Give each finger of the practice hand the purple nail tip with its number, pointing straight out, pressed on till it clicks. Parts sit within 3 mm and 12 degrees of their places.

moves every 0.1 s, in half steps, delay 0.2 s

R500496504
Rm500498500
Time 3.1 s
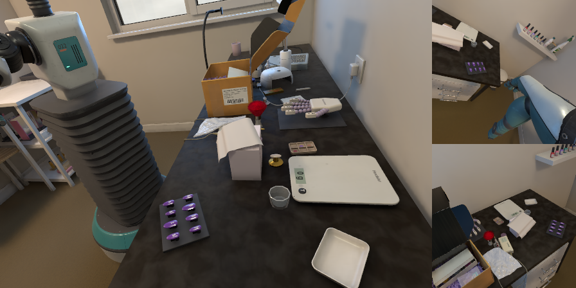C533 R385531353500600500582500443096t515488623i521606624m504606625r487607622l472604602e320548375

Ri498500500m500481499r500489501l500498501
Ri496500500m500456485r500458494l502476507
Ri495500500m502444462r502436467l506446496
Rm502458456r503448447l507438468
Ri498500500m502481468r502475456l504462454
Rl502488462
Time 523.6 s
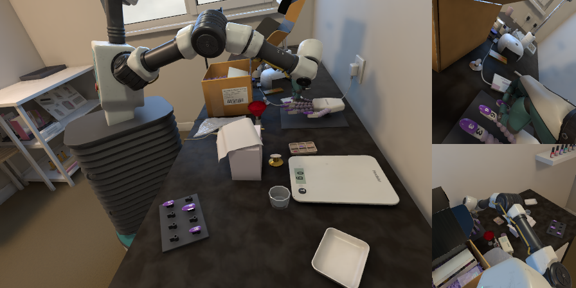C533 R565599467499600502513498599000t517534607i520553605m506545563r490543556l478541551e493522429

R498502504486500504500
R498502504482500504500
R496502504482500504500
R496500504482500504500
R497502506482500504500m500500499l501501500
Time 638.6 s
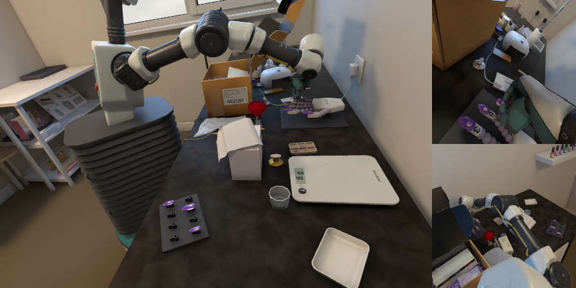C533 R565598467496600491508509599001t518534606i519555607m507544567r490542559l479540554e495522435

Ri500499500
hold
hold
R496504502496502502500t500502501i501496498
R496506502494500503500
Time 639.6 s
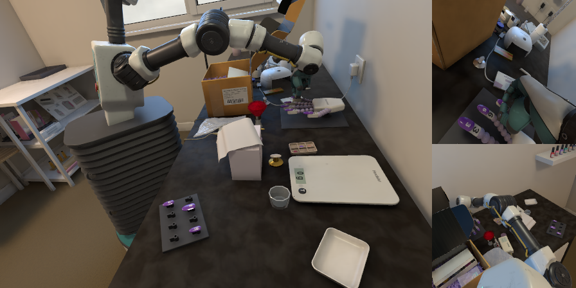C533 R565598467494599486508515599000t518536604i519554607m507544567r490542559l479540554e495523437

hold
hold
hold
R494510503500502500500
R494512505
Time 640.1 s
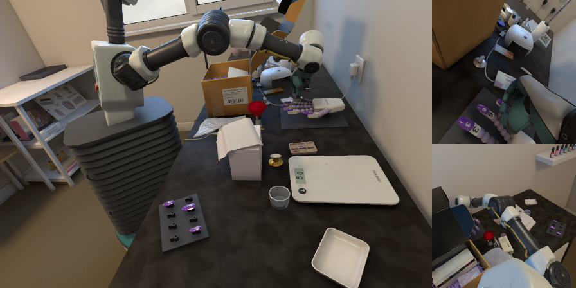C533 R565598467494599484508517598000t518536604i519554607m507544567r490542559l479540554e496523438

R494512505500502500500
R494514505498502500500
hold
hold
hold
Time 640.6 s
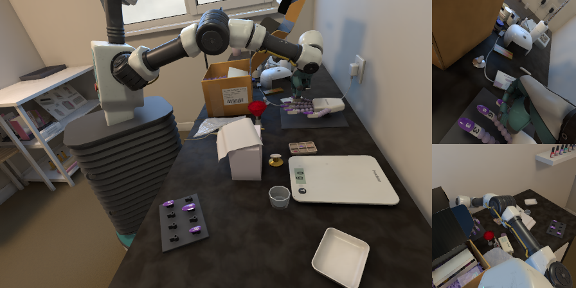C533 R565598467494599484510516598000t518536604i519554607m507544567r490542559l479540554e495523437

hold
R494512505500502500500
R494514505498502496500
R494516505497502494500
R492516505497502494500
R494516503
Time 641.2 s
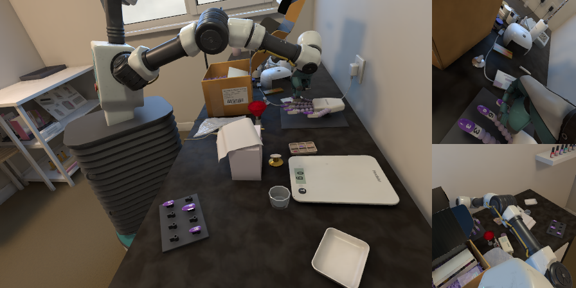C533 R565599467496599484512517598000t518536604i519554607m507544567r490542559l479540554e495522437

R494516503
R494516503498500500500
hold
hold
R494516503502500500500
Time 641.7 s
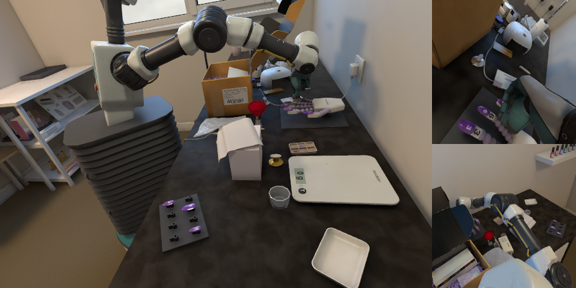C533 R565599467498599483513517598000t517536603i519554608m507544567r490542559l479540554e494520435

R494516501504502500500
R494518501506502499500
R496518500506500499500
R494520501504500500500
R494520501504500502500
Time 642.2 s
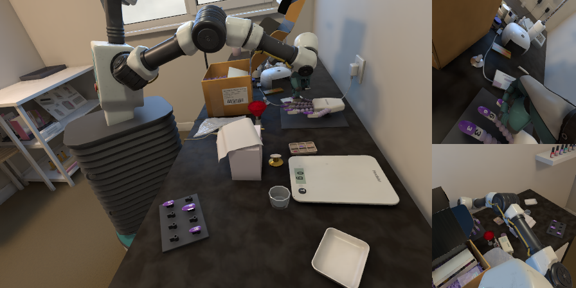C533 R565599467500599487514513598000t517537602i519555607m507544567r490542559l479540554e493520434

hold
hold
hold
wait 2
R494522501
hold
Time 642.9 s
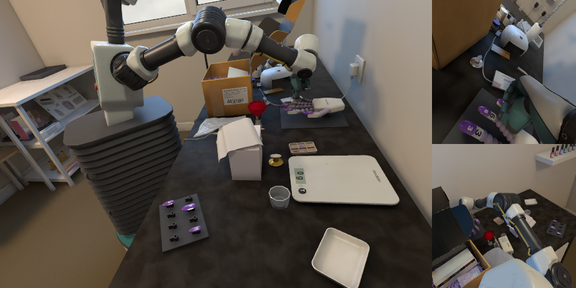C533 R565599467500599490515510598000t517537602i519555607m507544567r490542559l479540554e493520433

hold
R494524499
hold
hold
hold
R494520501
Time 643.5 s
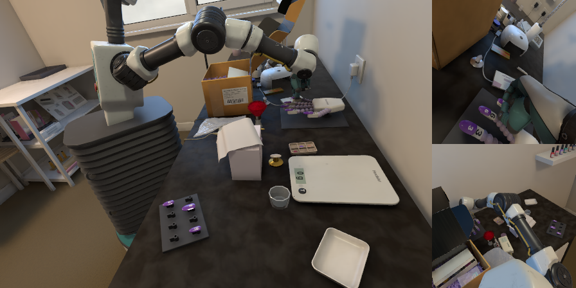C533 R565600467500599490515510598000t517538601i519556607m507544567r490542559l479540554e493521433

hold
Rt501502503i500494497m500500499r500500499l500501499
hold
Rt502503503i501494497m500500497r500501498l500501498
hold
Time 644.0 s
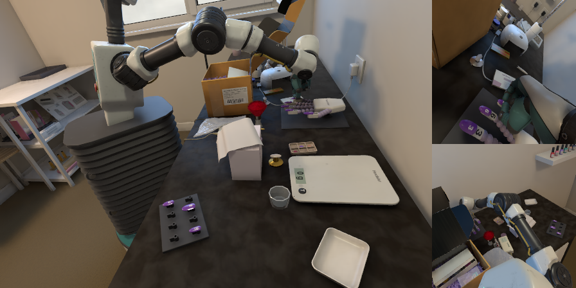C533 R566600467500599490515510598000t516538601i519555607m507544566r490542559l479541553e493521432

hold
Rm500501499r500501498
Rl500500499
hold
hold
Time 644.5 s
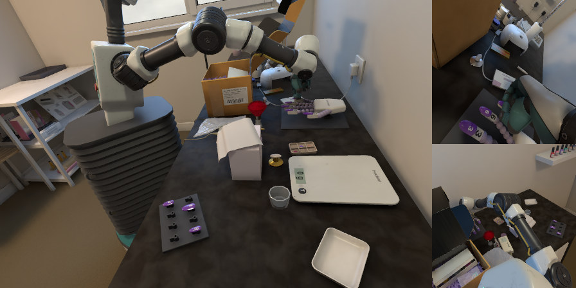C533 R566600467500599490515510598000t516539600i519553607m507544563r490543557l478541552e493521432

hold
Rt502500505i500499500r500500501l500500501
Rm500499502r500499502l501500502
hold
Rm500499503r500499502l501499502
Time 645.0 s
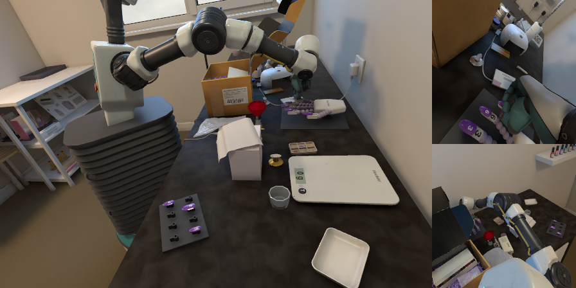C533 R566600467500599490515510598000t515539601i519552607m507545563r490543556l478541551e493521432

Rt503501504i500498499
Rt503502503m500500501
R490520505i500497498m500501499r499500499l500500499
Rt504503503i501497498m500501498l500501499
Rr500501498l500501498
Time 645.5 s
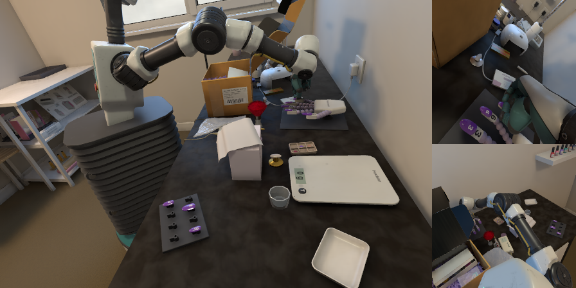C533 R566600467500599489515510598000t515539601i519551607m507544566r490542559l479540553e493521433

Rm500500498r500501498
hold
Ri500497498
hold
hold
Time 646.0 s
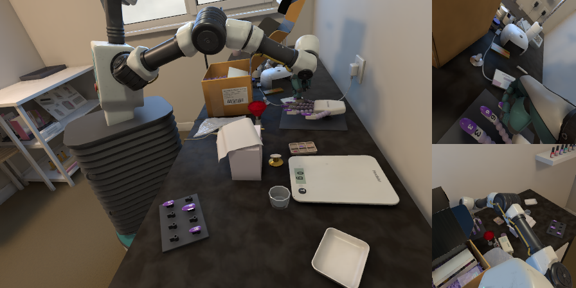C533 R566600467500599489515510598000t515539601i520551607m507545563r490543556l478541551e493521433

hold
hold
Rt503503503
hold
hold
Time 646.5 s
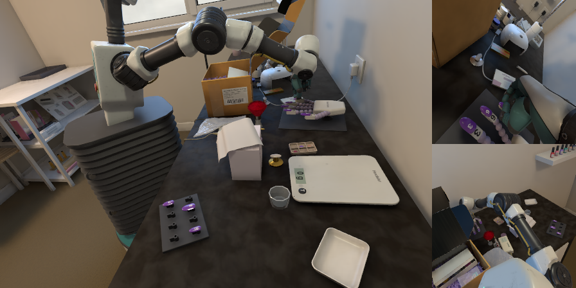C533 R566600467500599489515510598000t515539601i519551607m507545563r490543556l478541551e493521433

hold
hold
hold
Rm500501500
hold
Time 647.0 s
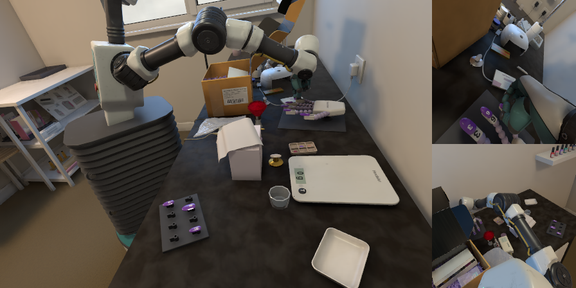C533 R566600467500599489515511598000t515539600i519551606m507545563r490543556l478541551e493521433

Rt503503503
hold
hold
hold
hold
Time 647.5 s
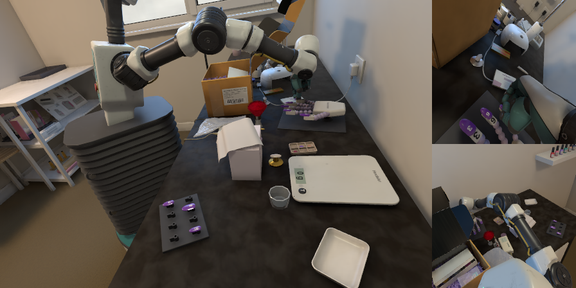C533 R565600467499599489515511598000t515540601i519551606m507545563r490543556l478541551e493521433

hold
hold
hold
hold
hold
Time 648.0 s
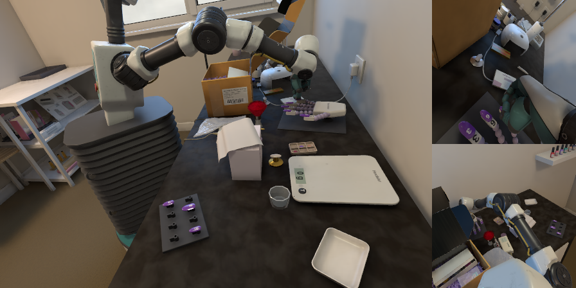C533 R565600467500599489515511598000t515540601i519551606m507545563r490543556l478541551e493521433

Ri501496498
hold
hold
Rt504502501
Ri500495498
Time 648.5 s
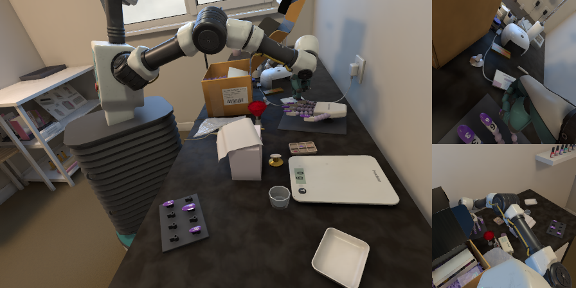C533 R565600468499599489514511598000t515541602i520551607m507545563r490543556l478541551e493521433

Rt503503501
hold
Rt503504500
Rt503505500i501495497
hold
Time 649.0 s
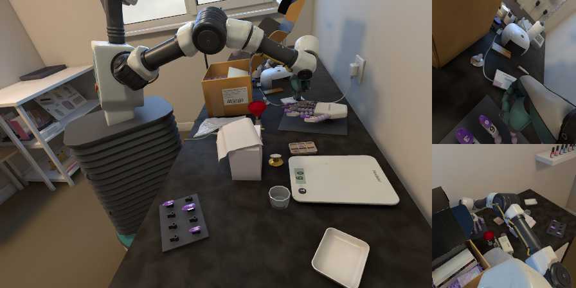C533 R565600467499599489514511598000t515540604i519550607m507545563r490543556l478541551e493521433

hold
Ri501495497
hold
Ri501496498m500500499r500501499l500501499
Rt503501500i500500499m500499500r499500500l500501500
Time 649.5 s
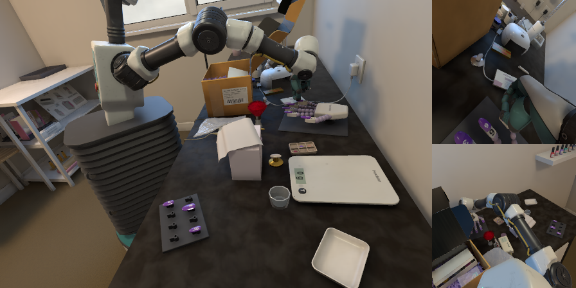C533 R565601467499599488514512598000t515540605i519550607m507545563r490543556l478541551e493521433

Rm500499502r500499502l501499502
Ri500500499m500499504r500498503
Rt503503500r500499503l501499503
Rt504506499i501497499m499500503l500499502
Rt504509497i501495497m499500500r500501500l501500500
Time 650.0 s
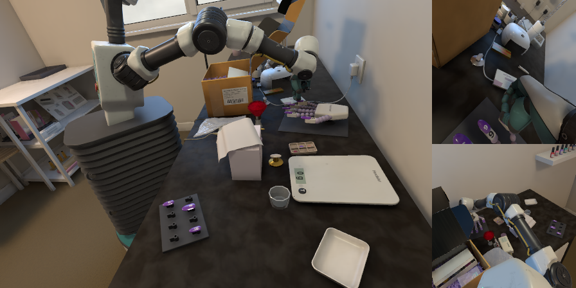C533 R565601467499599488514512598000t514537605i519550607m507544565r490542558l479541553e493521433

Rt504509497m500500498r500501498l500501498
Rt503503500i499500500m500500497l500501498
Rt503502500m500500499r500500499
Rm500500502r500499501l501499501
Rt502501499r500499502l501499502
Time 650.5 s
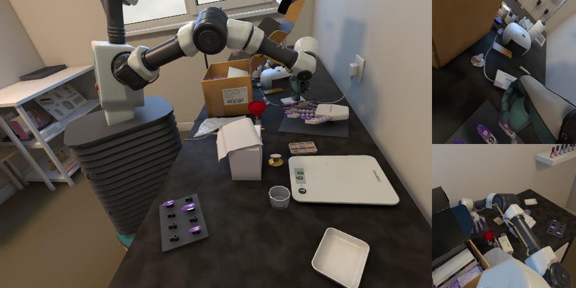C533 R565602468499599488514512598000t516540606i519551607m506544564r490543558l478541552e493521433

Ri500499499m500500502
Rm500500502
Rt501501499r500500501l500500501
hold
Rt501500499
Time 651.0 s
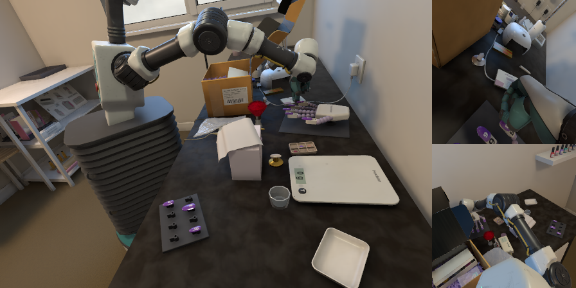C533 R565602467499599489514511598000t516540606i519551607m506544567r490542560l479540554e493521432

hold
hold
hold
Rt501501500
hold
hold
R496494502
R496492502
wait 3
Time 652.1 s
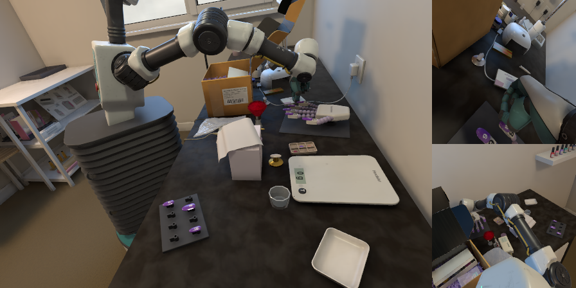C533 R565602467499599489514511598000t517539606i519551607m506544568r490542560l478540555e493521432

R496484500i501500500m500500501
R498470498500502500500t501497500i500505500m500500502r500500502l500500502
R504458485502506500500t501492501i499512501m500500505r500499505
R511458473502512500500t501490502i498513501m500500506
R514468466502514500500r500499503l500500502
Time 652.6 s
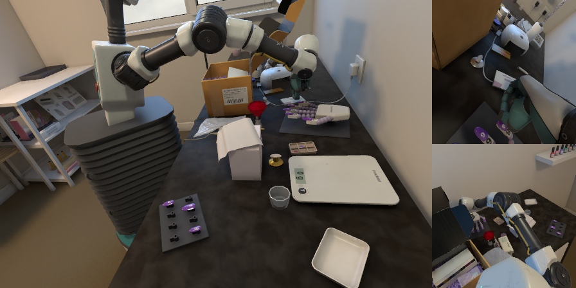C533 R565598466499599490516511598000t517537606i519556607m506544570r490541562l478540556e492519431

R512480466502514500500t500496500r500500502
R511490471502514500500t500499499r500500501
R513492472500514500500t500500499i500499499l501500501
R512492477500514500500i500499500
R510494479500512500500
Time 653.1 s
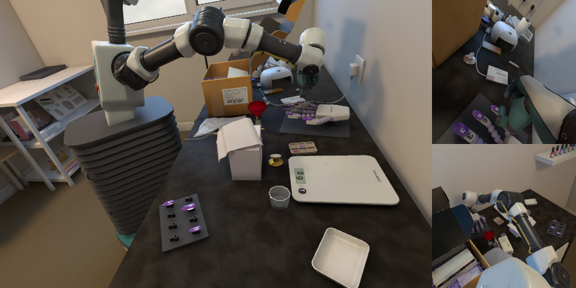C533 R569593458497600492528509596010t518529606i518565608m506544574r490541566l478540558e491520428

R505496487l500499501
hold
R496496500
hold
hold
R500506498502504498500
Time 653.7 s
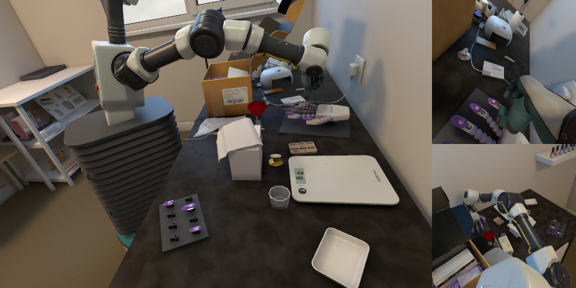C533 R571593456497600492533509594010t518529606i518564608m506544574r490541566l478539560e491522427

R501516494502506498500
R501522494502506498500
R500518496
R498514498500502500500
R496510500
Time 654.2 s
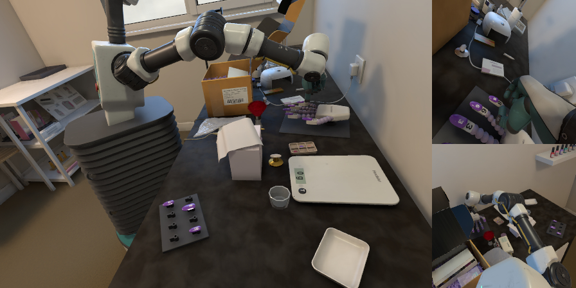C533 R572597454498600493536507593010t518529606i518564608m506544574r490541566l478539560e492523426

R496508502
R496506502
R496502500
R496498500
hold
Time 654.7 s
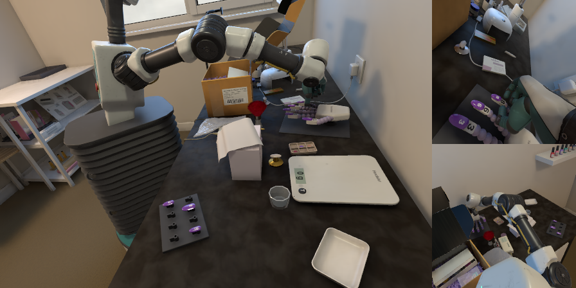C533 R572600454497600493536507593010t518529606i518564608m506544574r490541566l478539560e492525427

hold
Rt500505500i501495500
hold
Ri500495500
Ri500495500
Rt500501500i500495500
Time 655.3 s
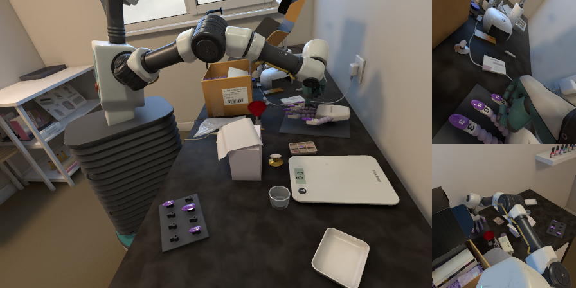C533 R572600454497600493536507593003t518534606i519560608m506544574r490541566l478539560e492525427

Rt500496500i501494500
Rt500499499i500498498
Rt500503498i501496496m500500498r500500498l501500498
Rt500507497i501494495m500500497r500500497
Rt501507497l501501497
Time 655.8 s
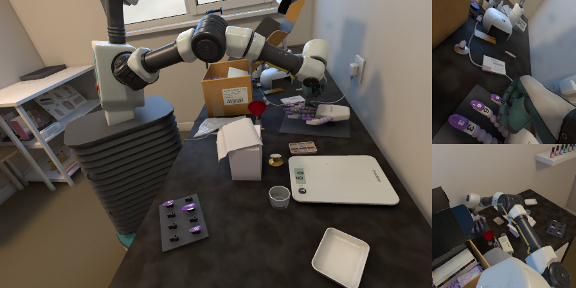C533 R572600455497600493536507593002t518533606i519556608m506544574r490541566l478539559e492525427

Ri502492496m500500497r500500497
Rm500500497r500500497l501500498
Rm500500497l500500498
Rt500506497m500500497r500500497l500500498
hold
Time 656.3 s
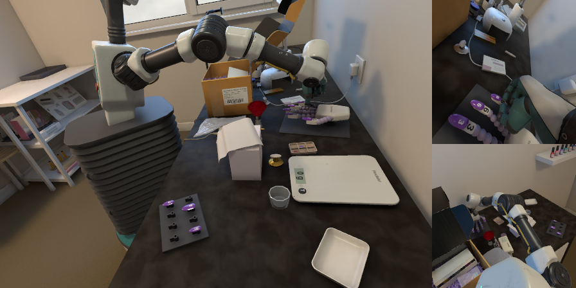C533 R573600454498600493537507593001t518535605i520556608m507544570r490540562l479540556e492525427

Rm500500497r500501497l500501498
hold
Ri500491495m500500497r500501498l500501498
hold
Rm500501498r499501498l500501498
hold
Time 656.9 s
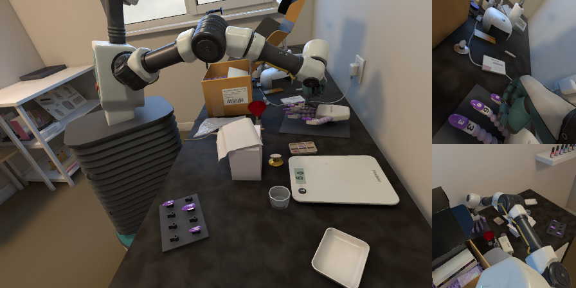C533 R572600454497600493537507593001t518535606i518557608m507544565r490541558l478541552e492525427

hold
R496496502
R495496507500498500500
R495496509
R493496513500496500500
R492496515
R496496502500500500500
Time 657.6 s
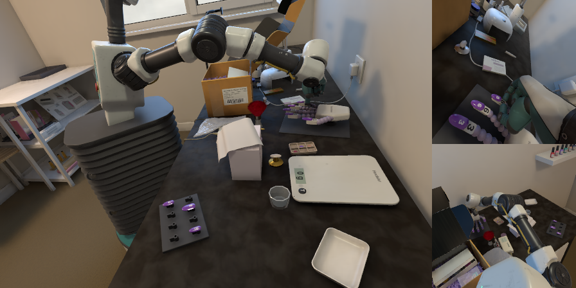C533 R572600455498600493536507593001t517534606i518556608m507545563r490542556l478542551e492525427

R498498500500500500500
hold
hold
R496498502
hold
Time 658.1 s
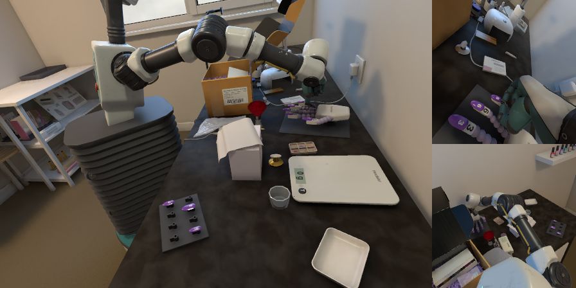C533 R572600455498600493535507593002t517533607i519555608m507545563r490542556l478542551e493525428

Rt502509495r500501500
Rt502513492i502489493l500500501
Rt503516491i503487492
Ri502487491
R494498503500498500500i501486491l501500500
Rm500500499
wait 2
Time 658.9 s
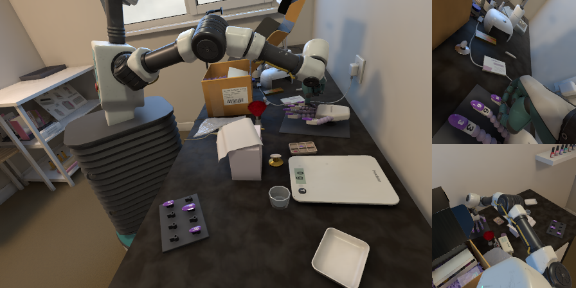C533 R572600455498600493535507593001t518534607i519555608m507545563r490543556l478542551e493525427

R496498504
R497498506
R497500510502498500500
R496500515502496500500
R494500517500496502500
R494500521500496502500
R496496502500500500500 B500500500
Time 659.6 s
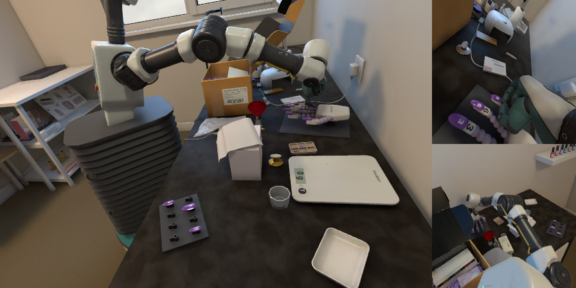C533 R572600455498600494533506594002t517533607i519555608m507545562r490543556l478542551e493525428

R498498500500498500500
hold
hold
hold
hold
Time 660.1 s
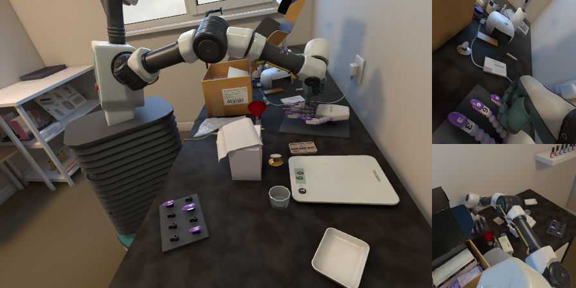C533 R573600456498600494532507595002t518533607i519554608m507545562r490543556l478542551e493526429

hold
R494502505
R493502509
R491502513
R492502517
R490502519500498502500
R490504521
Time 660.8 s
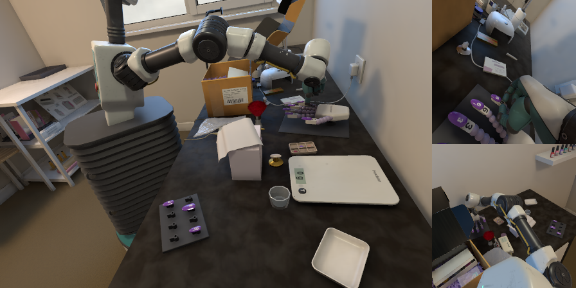C533 R573600456498600494532506595002t518533607i519554608m507545562r490543556l478542551e493525428

R488504523
R489504525
R489504525
R489504527
R487504528
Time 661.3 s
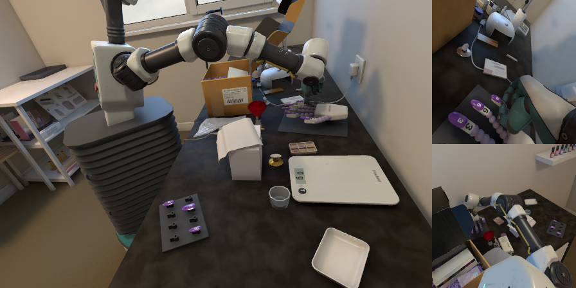C533 R572600458498600494532506595002t517532608i519554608m507545562r490543556l478542551e493524429

R498496502500500500500
R500496496
hold
hold
hold
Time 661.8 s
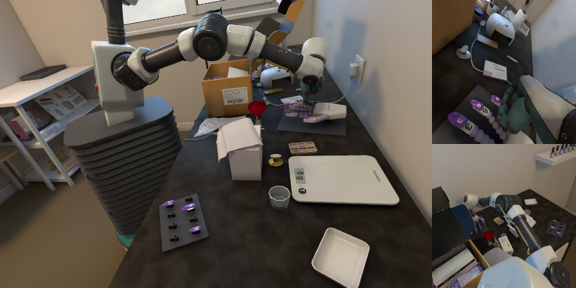C533 R572600459498600493532507595002t518532609i519553607m507545562r490543556l478542551e493524430

Rt501517489
Rt500515491i502490493
Rt500506496i501495497
Rt500499500i500501500
Rt500496500i499502500
Rt500494500i499504500
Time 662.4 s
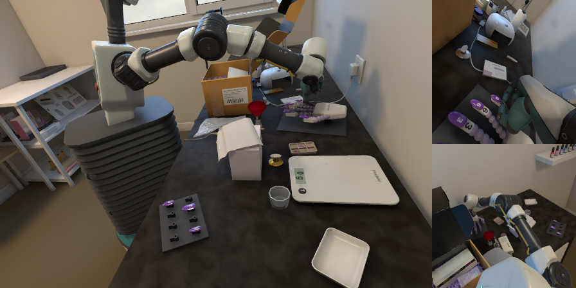C533 R572600459498600494532507595002t518533608i519554607m507545562r490543556l478542551e493524429

Rt500493499i499510500m500499504r500499502l500498502
Rt500500499m500498507r500498506l500499503
Rm500499509r500499505l501498506
Rr500499503
Rm500500505r500500502l500500503
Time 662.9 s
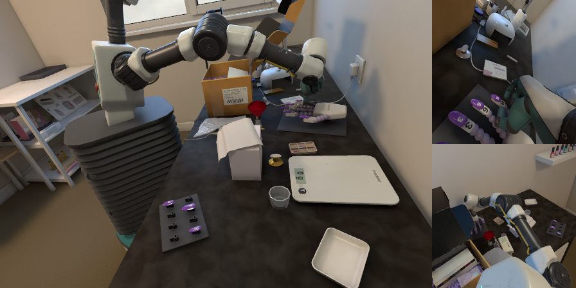C533 R572600459498600494532507595012t518527607i518563607m507543567r490541560l478541554e493524429

Rr500500502l500500502
Rt499501499r500500502l500500502
Rr500500502
Rr500500502
hold
Rr500499501
Rr500499501
hold
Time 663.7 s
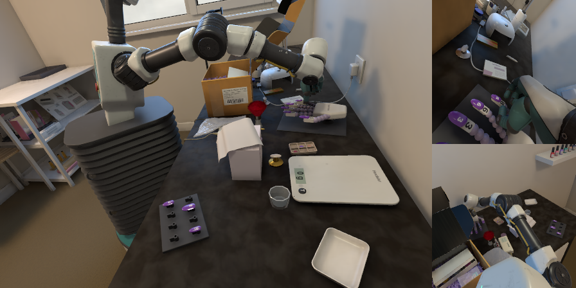C533 R572600459498600494532506595009t517530606i518564607m507543574r490540565l478540559e493524429

hold
hold
hold
R496496498
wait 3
R496492502
R496488502
R494484501
R494482501
